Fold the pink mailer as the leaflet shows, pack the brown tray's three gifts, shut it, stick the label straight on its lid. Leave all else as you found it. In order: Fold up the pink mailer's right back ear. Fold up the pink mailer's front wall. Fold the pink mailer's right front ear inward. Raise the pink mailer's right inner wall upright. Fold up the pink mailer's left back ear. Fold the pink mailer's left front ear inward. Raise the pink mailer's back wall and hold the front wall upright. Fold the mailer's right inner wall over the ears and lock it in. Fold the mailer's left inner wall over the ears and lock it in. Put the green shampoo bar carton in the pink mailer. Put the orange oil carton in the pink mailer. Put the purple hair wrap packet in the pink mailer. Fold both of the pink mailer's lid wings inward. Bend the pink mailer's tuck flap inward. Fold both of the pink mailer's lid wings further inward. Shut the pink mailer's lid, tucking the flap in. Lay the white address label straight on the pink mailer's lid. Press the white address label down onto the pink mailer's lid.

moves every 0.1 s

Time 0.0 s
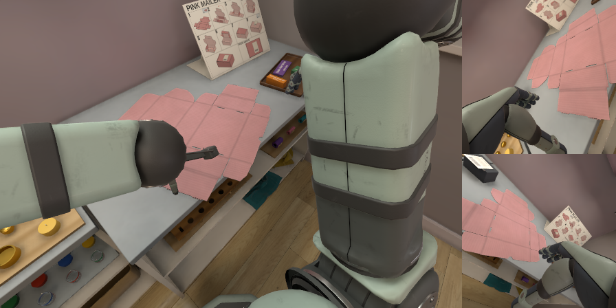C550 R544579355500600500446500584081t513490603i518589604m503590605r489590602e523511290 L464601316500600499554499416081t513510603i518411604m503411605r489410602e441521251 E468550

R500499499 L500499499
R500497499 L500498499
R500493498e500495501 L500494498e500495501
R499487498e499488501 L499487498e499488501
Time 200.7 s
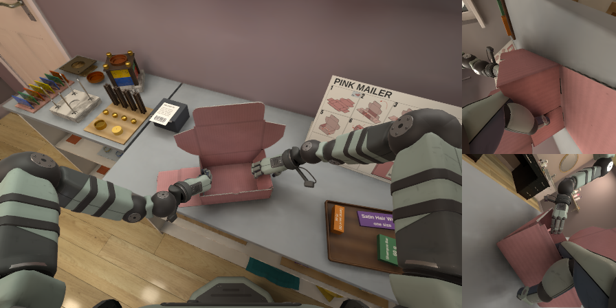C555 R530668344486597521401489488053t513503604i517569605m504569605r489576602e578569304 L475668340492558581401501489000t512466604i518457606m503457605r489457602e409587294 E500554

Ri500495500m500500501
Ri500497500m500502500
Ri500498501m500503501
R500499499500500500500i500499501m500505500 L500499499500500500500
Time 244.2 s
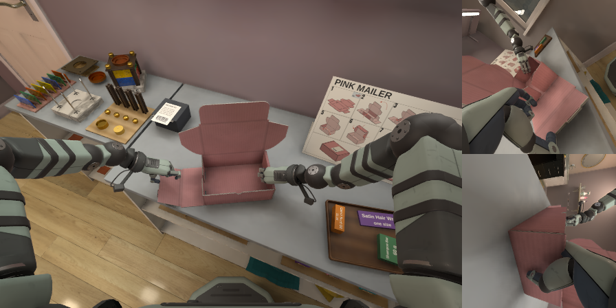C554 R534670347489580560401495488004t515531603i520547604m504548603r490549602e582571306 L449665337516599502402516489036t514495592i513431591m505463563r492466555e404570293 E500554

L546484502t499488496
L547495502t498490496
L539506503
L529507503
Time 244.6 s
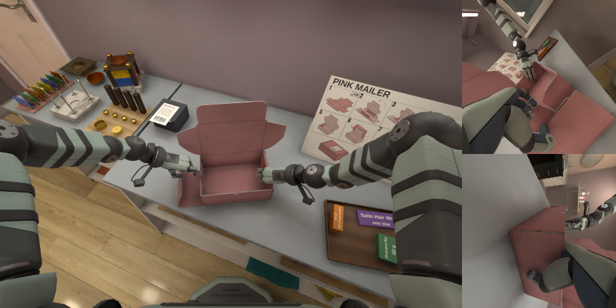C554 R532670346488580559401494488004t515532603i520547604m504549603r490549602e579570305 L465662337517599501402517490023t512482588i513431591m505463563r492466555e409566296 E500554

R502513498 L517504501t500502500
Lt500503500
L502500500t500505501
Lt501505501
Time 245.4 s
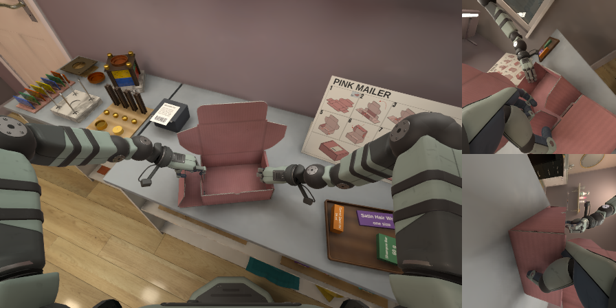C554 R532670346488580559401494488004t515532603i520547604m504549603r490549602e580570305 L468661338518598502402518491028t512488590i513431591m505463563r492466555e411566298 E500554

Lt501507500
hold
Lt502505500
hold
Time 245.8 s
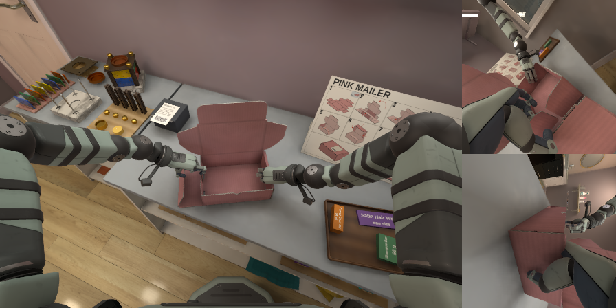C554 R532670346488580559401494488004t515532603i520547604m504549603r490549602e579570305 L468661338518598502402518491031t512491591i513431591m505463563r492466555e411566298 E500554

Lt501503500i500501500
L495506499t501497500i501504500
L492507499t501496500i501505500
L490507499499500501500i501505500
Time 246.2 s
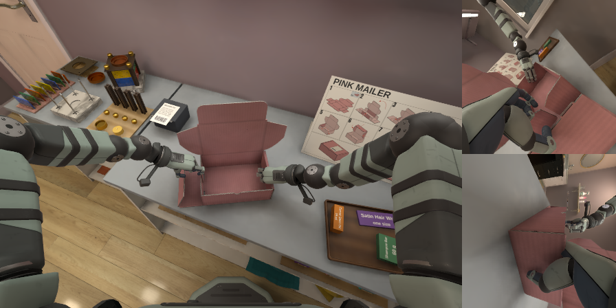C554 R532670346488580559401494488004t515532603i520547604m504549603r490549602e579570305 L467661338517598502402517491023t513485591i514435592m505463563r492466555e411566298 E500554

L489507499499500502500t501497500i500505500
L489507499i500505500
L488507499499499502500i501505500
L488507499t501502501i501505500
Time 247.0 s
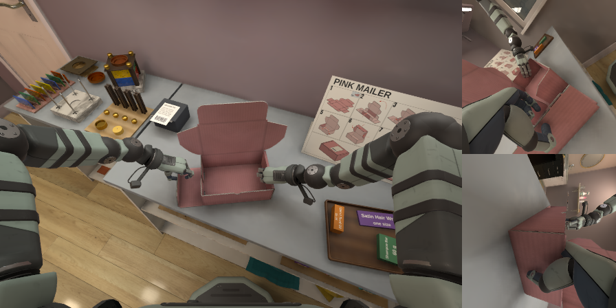C554 R532670346488580559401494488004t515532603i520547604m504549603r490549602e580570305 L459664337512599501401512490016t514484590i515446592m505463563r492466555e409566297 E500554

L491502500500500502500i501505500e495499496
L491502500i501505500
L492502499499500502500i501505500
L495502500i500505500
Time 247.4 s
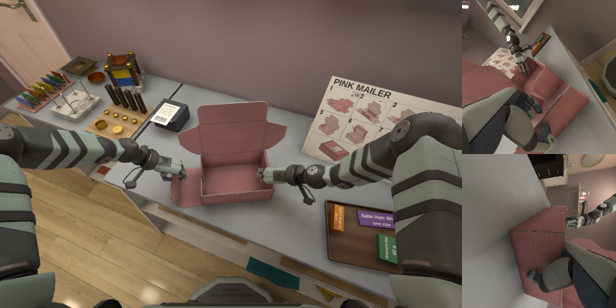C554 R532670346488580559401495488004t515532603i520547604m504549603r490549602e580570305 L455665336509600501401509490014t514484590i516452592m505463563r492466555e408566296 E500554

L498501501i500505500
Li500505499
Lt500497500i500502499
Lt500493499i501504497m500500498r500500498
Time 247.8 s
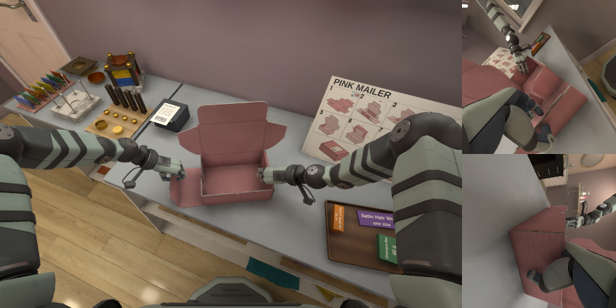C554 R532670346488580559401494488004t515532603i520547604m504549603r490549602e580570305 L455665336509600500401509490011t514483590i516456591m505463563r492466555e408566296 E500554

Lt501489497i502507494m500500497
Lt501488496i502509493r500500497
Lt501491497i502508496m500500497
Lt501490497i501508497m500500497r500500498
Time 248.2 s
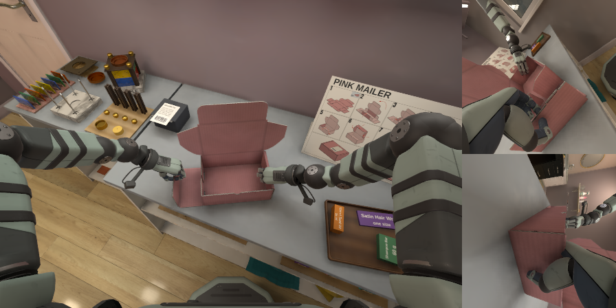C554 R532670346488580559401494488004t515532603i520547604m504549603r490549602e580570305 L455665336509600500401509490000t514474589i517461588m505464559r492466552e408566296 E500554

Li502509496r500500498
Lt502488495i502511494m500500497r500500498
Lt502487493i502511492r500500498
L502498501500500503500t502487493m500500498r500500498
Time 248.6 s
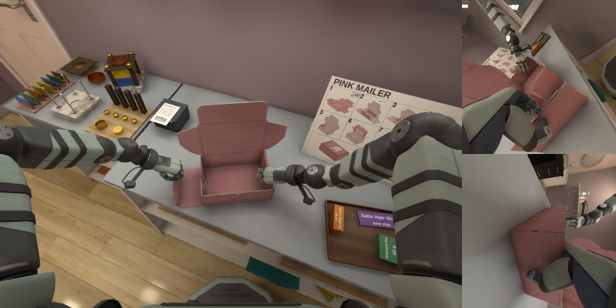C554 R532670346488580559401494488004t515532603i520547604m504549603r490549602e580570305 L455665336509600500401509490000t514474591i517462589m505463555r492466550e408565296 E500554

L504494501500500507500m500500498r500499498
L509488502500500510500
L513482502499500512500
L517480503499500512500m500499499r500499499
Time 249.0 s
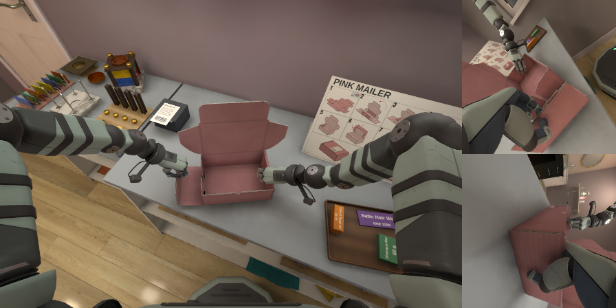C554 R532670346488580559401494488004t515532603i520547604m504549603r490549602e580570305 L458659337494600500401494490000t514474591i517462590m505463554r492465548e414557297 E500554

L520480503499500512500
L523482503499500511500
L525484503499500511500
L527487503499500510500
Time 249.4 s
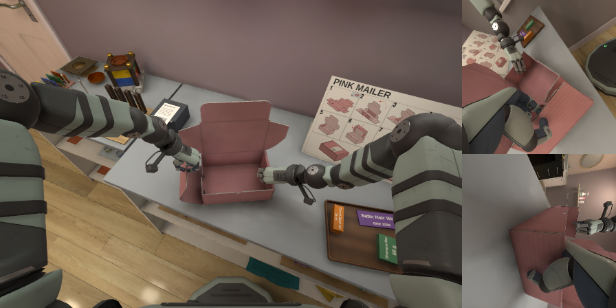C554 R532670346488580559401494487004t515532603i520547604m504549603r490549602e580571305 L466652338477597498403477490000t514474591i517462590m505462553r492464548e426547299 E500554

L529490503499500510500
L530494503499500510500
L530496503499500509500
L527499502499500507500
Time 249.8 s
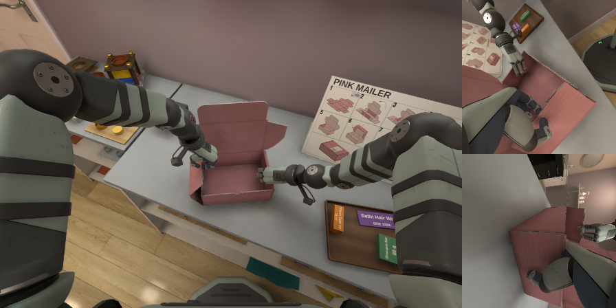C554 R532670346488580559401494488004t515532603i520547604m504549603r490549602e580570305 L478649339463593497408463490000t514474591i517461590m505462553r492464548e441544301 E500554

L522501501499501505500
L513503501499501503500i503512490r500499499
L506502500
hold
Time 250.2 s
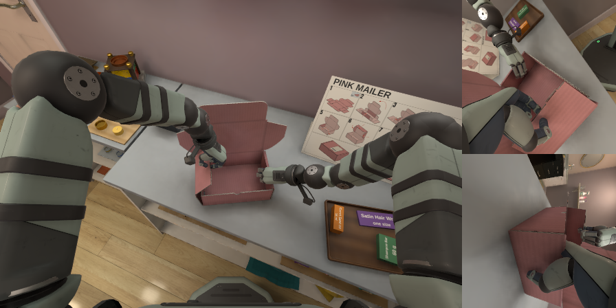C554 R532670346488580559401494488004t515532603i520547604m504549603r490549602e579570305 L482649339459591497409459491000t514474591i517461591m505462553r492463547e449545302 E500554

hold
L492500499500500496500t502488494i503511490
L482500498500500493500t501495498i501506496
L469500497501500488500t500501500i500500501e455502497
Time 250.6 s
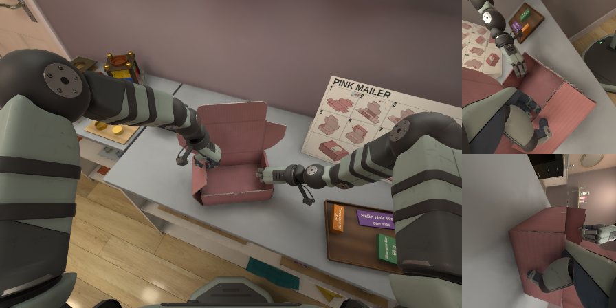C554 R532670346488580559401494488004t515532603i520547604m504549603r490549602e579570305 L477649339465594497407465491000t514474591i517461591m505462553r492463547e444544301 E500554

L460500497501501485500i500499500e442505493
L458501497501500483500i500499500
L461500497501500484500t500501500i500499500
L471490498501500486500t500502500i499498501
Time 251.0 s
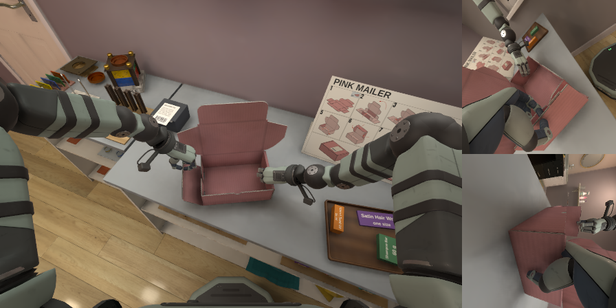C554 R532670346488580559401495488004t515532603i520547604m504549603r490549602e580570305 L462649337488599499401488490002t514475591i517460591m505462553r492463547e421547297 E500554

L482479499501500488500t500505500i499494501m500500501r500501501
L492477500501500491500t500507500i498487501m500501504r500502505
L497481500500500495500t499509501i498484500r500503505
L500489501t499509500i498484500m500501506r500502506
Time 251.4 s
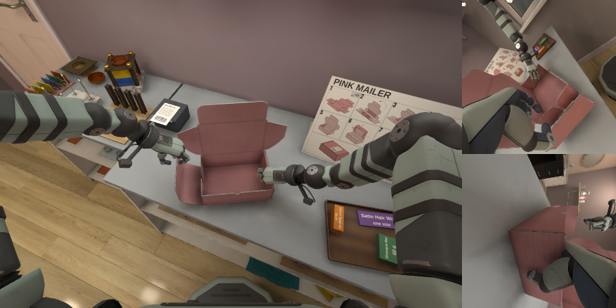C554 R532670346488580559401495488004t515532603i520547604m504549603r490549602e580570305 L459640337500600501401500490017t513484591i515446592m505464557r492466551e411545291 E500554

L500497501500500499500t499509500i499488499m500500505r500501504
Lt499505499m500500505r500500503
Lt500501499r500500502
hold
Lt501500503i499496505m500500504r500500501
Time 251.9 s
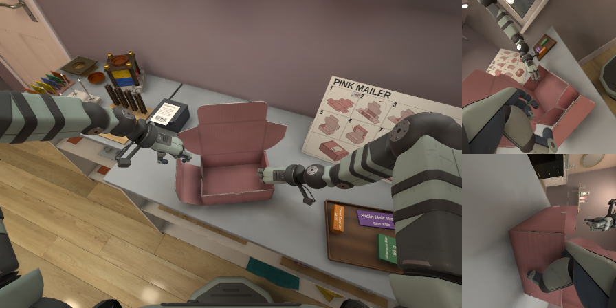C554 R532670346488580559401495488004t515532603i520547604m504549603r490549602e580570305 L459639337500600501401501490026t513489591i514437591m505464562r492466555e410544290 E500554

L501500501t502506509i500489511m499497517r500502511
Lt500514513i502480513m498480536r499491533
Lt498519509i503479507m498454538r498461546
Lt500515504i504487502m499455525r498446535
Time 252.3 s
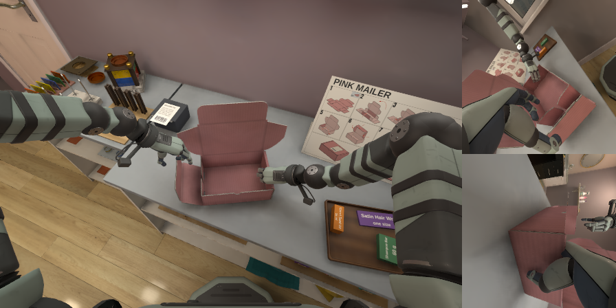C554 R532670346488580559401495488004t515532603i520547604m504549603r490549602e580570305 L459639337500600501400500490058t513502603i515416605m504447597r491459588e410544290 E500554

Lt499509500i503494499m500466508r499452515
Lm500483500
Lr500490498
hold
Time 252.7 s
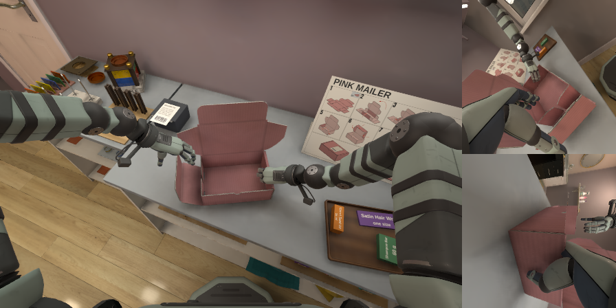C554 R532670346488580559401495488004t515532603i520547604m504549603r490549602e580570305 L459639337500600501400500490081t512511603i518413605m503412605r490412603e410544290 E500554

Li500498499
L499501500t500498500i500501500m500502500r500501500
L493502498500500497500t500495501i500504500m500506500r500505500
L485504496500500493500t500492501i500506500m500509500r500509500
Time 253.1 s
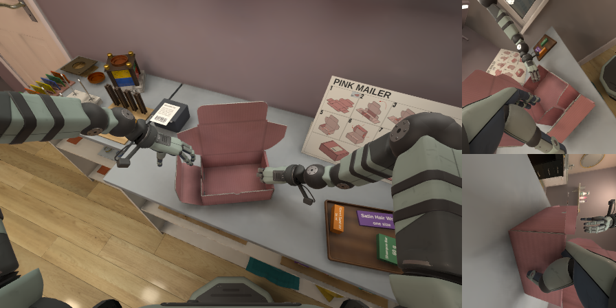C554 R532670346488580559401494488004t515532603i520547604m504549603r490549602e580570305 L458640337502600501401502490081t512508604i517417606m503413605r490412602e408545289 E500554

L475506492501500489500t500492501i500507499m500510500r500511500
L467509490501500486500t500493500m500505500r500505500
L467513490501500486500t500494500i500500499m500505500r500505500
L473519492501500488500t500498500i500499500m500501500
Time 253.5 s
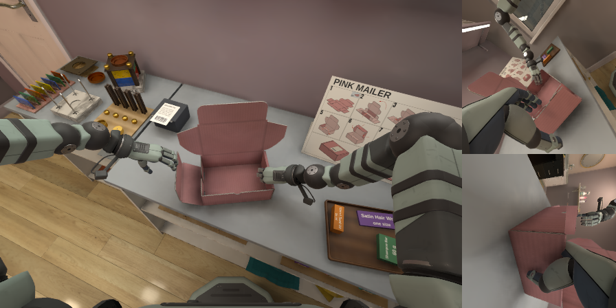C554 R532670346488580559401495488004t515532603i520547604m504549603r490549602e580570305 L447643333520598502403520490064t513499604i517424605m503422605r490421602e397553283 E500554

L485526496501500492500t500494501i500504500m500503500
L496533499t500499500i500501500m500501500
L503535501500500499500t500495500i500501500
L505532501t500501500m500501500
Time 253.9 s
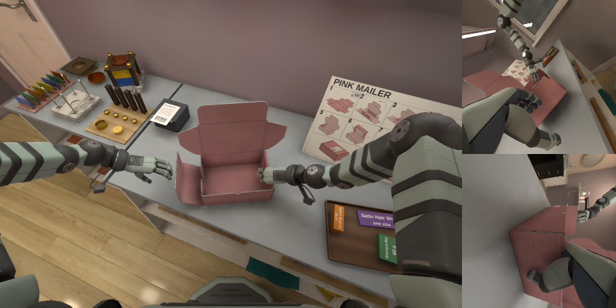C554 R532670346488580559401495488004t515532603i520547604m504549603r490549602e580570305 L443656331528596503404528490059t513496605i517425605m503424605r490424602e395565285 E500554

L504524500t500501500
L503516500
L502509501
hold
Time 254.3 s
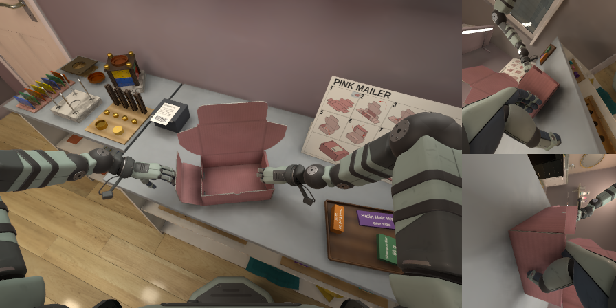C554 R532670346488580559401495488004t515532603i520547604m504549603r490549602e580570305 L444664331528596503405528490059t512497605i517425605m503424605r490424602e396571287 E500554

hold
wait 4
L500499500
hold
hold
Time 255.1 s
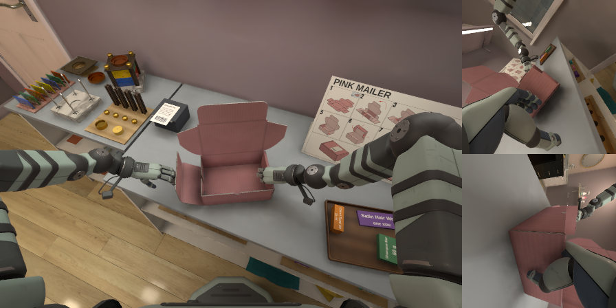C554 R532670346488580559401495488004t515532603i520547604m504549603r490549602e580570305 L444663331528596504405528490059t512497605i517425605m503424605r490424602e396571287 E500554

hold
L508499501500500499500
L516497502500500498500
L522492502500500496500
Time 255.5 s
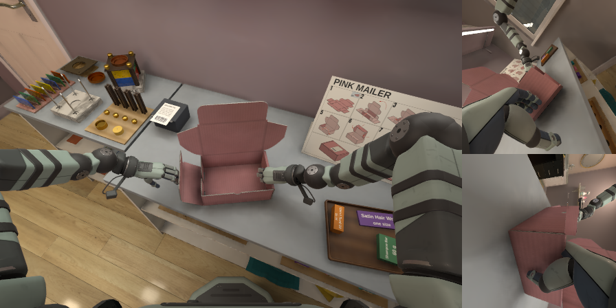C554 R532670346488580559401495488004t515532603i520547604m504549603r490549602e580570305 L448662332530595504405530490059t512497605i517425605m503425605r490424602e397571287 E500554

L525487503500500495500
L527486503m500499500e502497502
L528488503500500499500e505495504
L529491503i500499500
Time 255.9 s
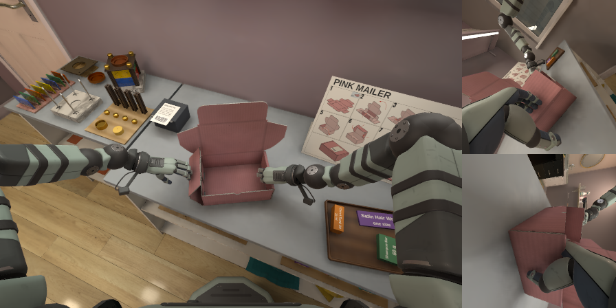C554 R532670346488580559401495488004t515532603i520547604m504549603r490549602e580570305 L459657333534594504406534490059t512497605i517426606m503424605r490424602e398569289 E500554

L530494503i500498500
L529496504
L529496504
L529499503500500503500i501498499
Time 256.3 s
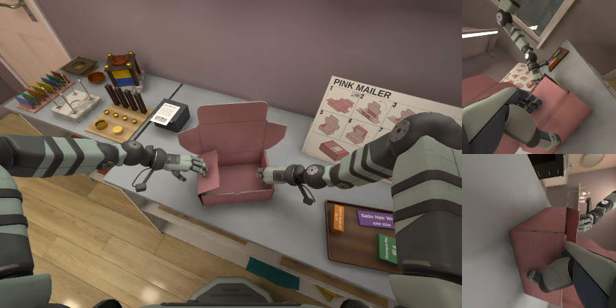C554 R532670346488580559401495488004t515532603i520547604m504549603r490549602e580570305 L471655334533594504406534490060t512497605i517425606m503424605r490424602e403568293 E500554

L528503503500500505500i501498499
L524511503500500507500i500499500
L518518503499500508500i500500501
L511521504499499510500
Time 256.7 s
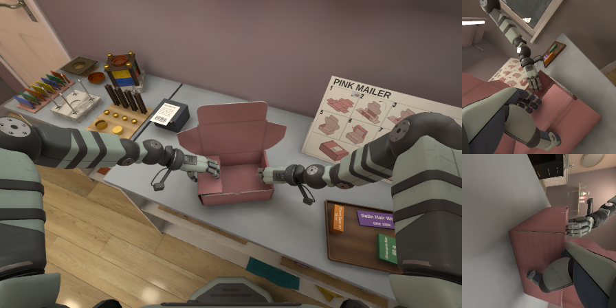C554 R532670346488580559401494488004t515532603i520547604m504549603r490549602e580570305 L480660335523597503403523490061t512497605i518423606m503424605r490424602e412568299 E500554

L506521506499499512500i500501500
L504518505499500512500
L502513504499500510500t500497500m500501500r500503500
L501507502t500500499r500501500
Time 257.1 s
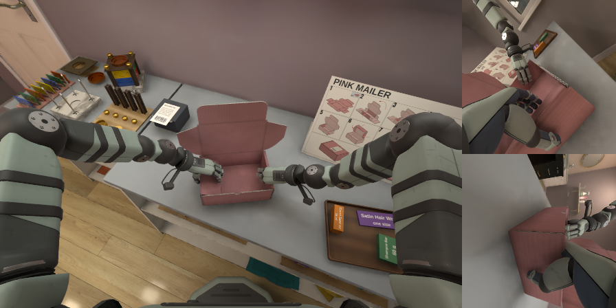C554 R532670346488580559401494488004t515532603i520547604m504549603r490549602e580570305 L481667337508600501401508490059t513496605i518425605m503424605r490425602e421568303 E500554

L500503502500500502500t500501500r500499500
L500501501r500499500
Lt500501500i499500500m500499500r500499500
Lt500498500m500500501r500502500
L499502501500500501500t500495500r500505500
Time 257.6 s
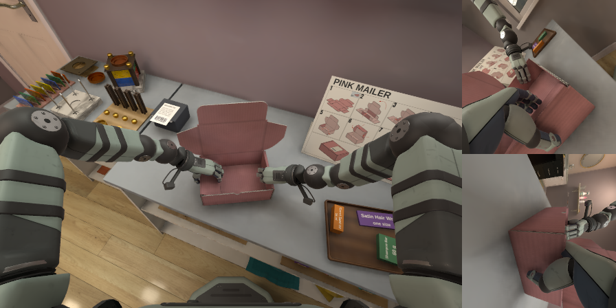C554 R532670346488580559401495488004t515532603i520547604m504549603r490549602e580570305 L481667337507600501401507490060t512497604i518424605m503425605r490424602e422567303 E500554

L498503502t500495500m500501500r500505500
L497504502499500502500t500495500r500505500
L497504502499499502500t500495500r500505500
L497504502500499502500t500495500r500505500
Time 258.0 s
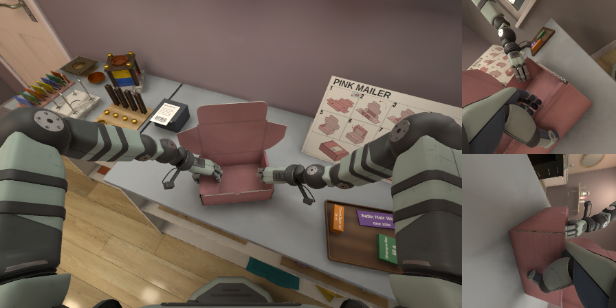C554 R532670346488580559401495488004t515532603i520547604m504549603r490549602e580570305 L480668337505600501401505490054t513492604i517424605m504426605r490430602e422568303 E500554

L497504501500500502500t500495500i500503500m500502500r500501500
L497504502500500502500t500494500i500504500
L497503502499500502500t500494500i500505500m500503500r500501500
L496503502499500502500i500505500m500504500
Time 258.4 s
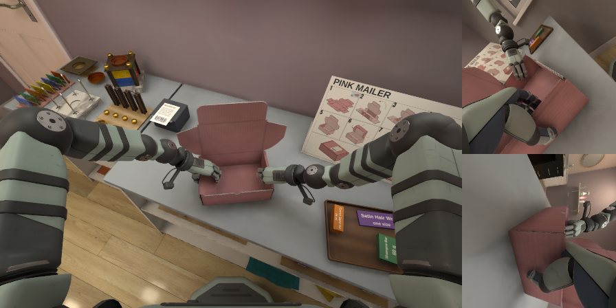C554 R532670346488580559401494488004t515532603i520547604m504549603r490549602e580570305 L478669338502600500401502490048t513487605i517426605m504426605r490430602e423568304 E500554

L496502502500500502500t500496500i500505500m500505500
L496502502500500502500t500496499i500506500r500502500
L496501503500499502500t500496499m500505500r500501500
L495501503500499502500t500496499i500506500
